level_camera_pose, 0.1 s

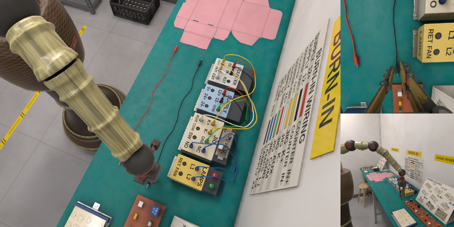R -113 845 108, -2 100 -2, 93 1 -38, 19. Base. Camera 895, -4 92 39, 100 5 0
R472711277498600498593501462019 B500500500

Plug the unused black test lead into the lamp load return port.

R472717277499600497593500462019
